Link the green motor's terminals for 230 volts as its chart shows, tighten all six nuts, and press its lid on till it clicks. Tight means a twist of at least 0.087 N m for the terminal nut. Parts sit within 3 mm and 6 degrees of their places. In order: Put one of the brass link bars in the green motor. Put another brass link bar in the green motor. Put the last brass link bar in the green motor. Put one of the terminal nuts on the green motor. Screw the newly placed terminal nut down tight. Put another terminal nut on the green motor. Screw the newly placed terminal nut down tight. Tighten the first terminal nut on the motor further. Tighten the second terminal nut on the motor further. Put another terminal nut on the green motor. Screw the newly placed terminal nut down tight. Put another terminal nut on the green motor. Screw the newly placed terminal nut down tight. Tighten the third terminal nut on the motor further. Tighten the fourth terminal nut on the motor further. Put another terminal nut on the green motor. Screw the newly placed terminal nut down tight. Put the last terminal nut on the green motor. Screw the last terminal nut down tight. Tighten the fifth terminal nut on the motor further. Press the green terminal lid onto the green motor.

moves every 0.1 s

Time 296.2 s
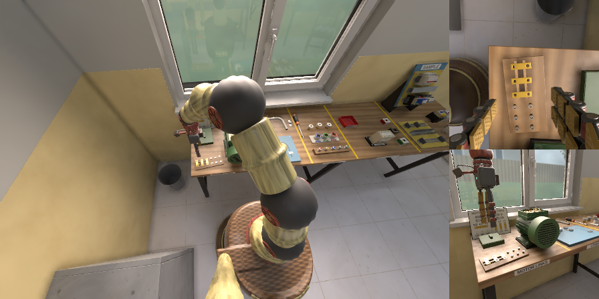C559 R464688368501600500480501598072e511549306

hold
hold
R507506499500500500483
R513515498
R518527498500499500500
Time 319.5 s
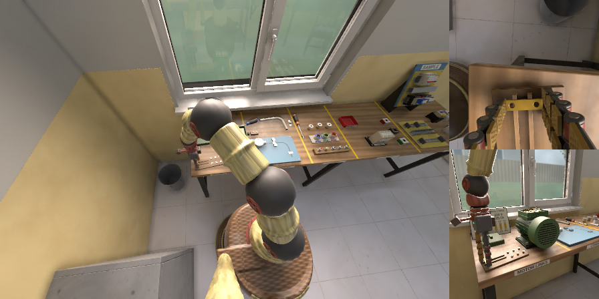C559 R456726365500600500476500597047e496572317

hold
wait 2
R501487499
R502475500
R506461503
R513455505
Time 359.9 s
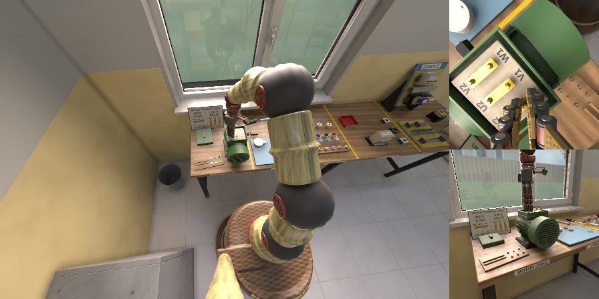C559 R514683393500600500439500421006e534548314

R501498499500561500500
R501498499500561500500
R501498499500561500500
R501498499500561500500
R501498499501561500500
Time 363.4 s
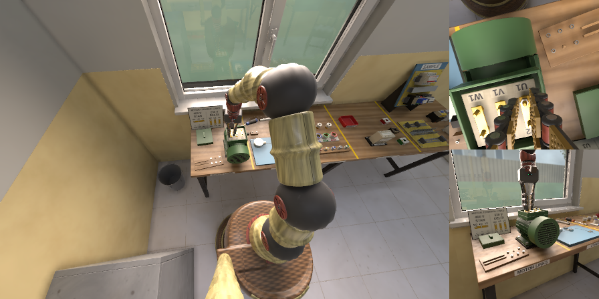C559 R514682393500600500400500496014e535548313

R501498499500440500500
R500498500501439501500
R500498500500439501500
R501499499500439500500
R501500499500439500500
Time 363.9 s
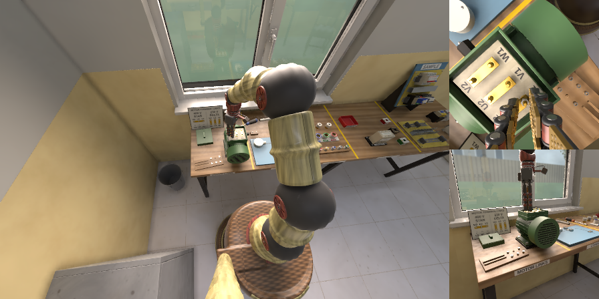C559 R514682393500600500458500409014e534548313

R500500499500439501500
R500500499500440501500
R501500499500440501500
R501500498500439501500
R501500499500443501486
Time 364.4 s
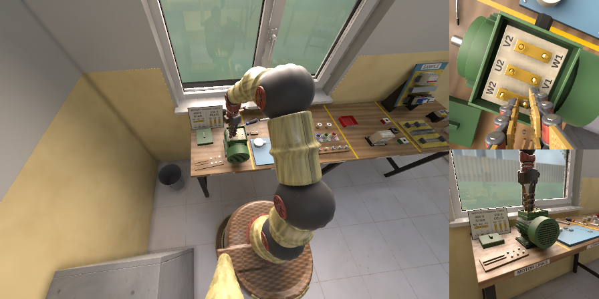C559 R514683393500600499561499420014e534549314

R501499499501463500500
hold
hold
hold
hold
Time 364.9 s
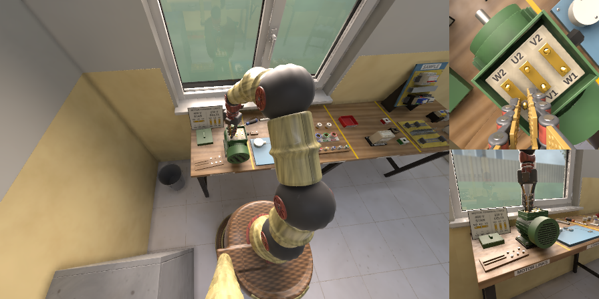C559 R514683393501600500583500444009e534549314

hold
hold
Re498498510
hold
hold
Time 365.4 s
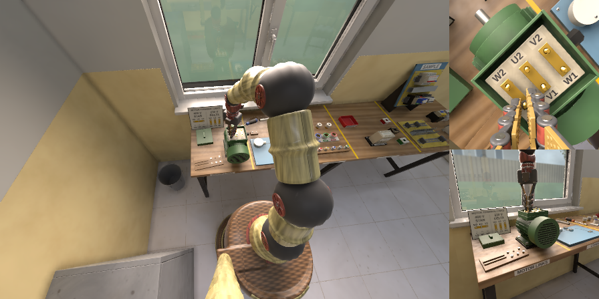C559 R514683393501600500583500444006e534548314

hold
R501498499500524500500
R501498500500548500500
R501498500500560500500
R501498500500560500500
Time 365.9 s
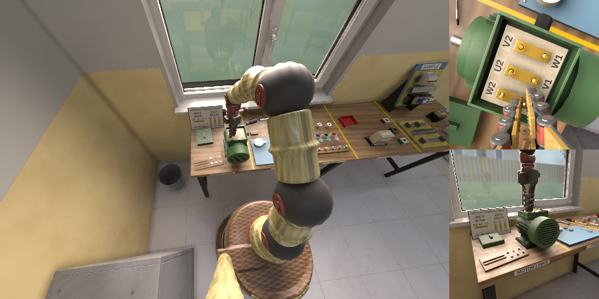C559 R514683393500600500542500409006e534548314

R501498499500561500500
R501498499500561499500
R501498499500561499500
R501498499500561500500
R501498499500561500500
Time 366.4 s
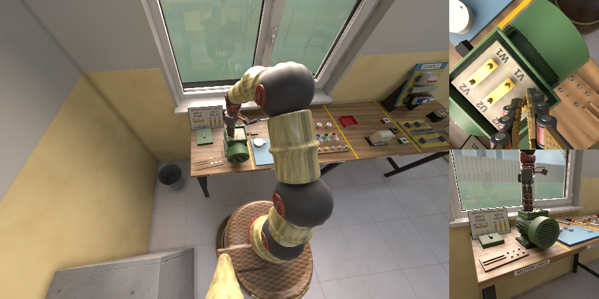C559 R514683393500600500439500421006e534548314

R501498499500561500500
R501499499501561500500
R501499499501561500500
R501499499500561500500
R501499499500561500500
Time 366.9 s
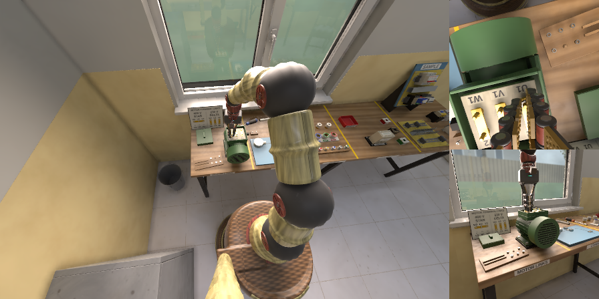C559 R514683393500600500402500518005e534548314

R500499499500561500500
R500499499500561500500
R500499499500561500500
R500499500500561500500
R500499500500561500500
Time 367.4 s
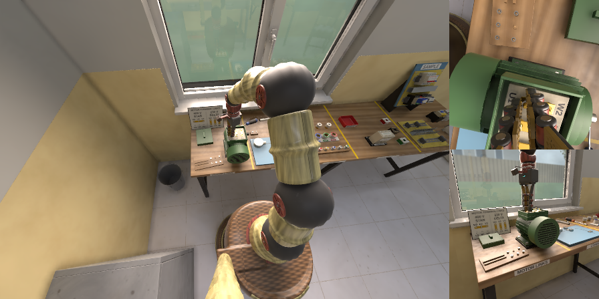C559 R514683393500600499471501596005e534548314

R500499500501560499500
R501499500501553499500
R501499500501545500500
R501499500501538500500
R501500500500532500500
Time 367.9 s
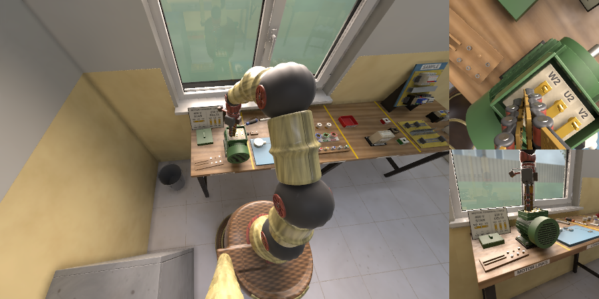C559 R514683393500600500556500583000e534548314

R502500501500525500500
R502500501500519500500
R503500501500510500500
hold
hold
